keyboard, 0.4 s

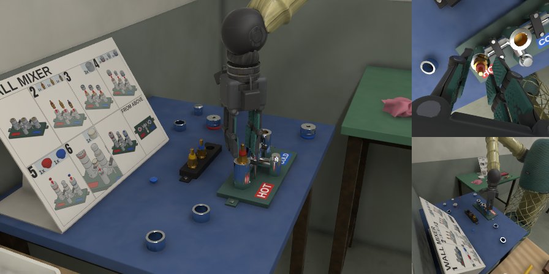R 69 426 815, 1 100 0, 96 -1 29, 31. Camera 1390, -1 45 89, 100 1 0

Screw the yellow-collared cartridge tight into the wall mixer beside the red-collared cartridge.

> a24 r42 w17 q14
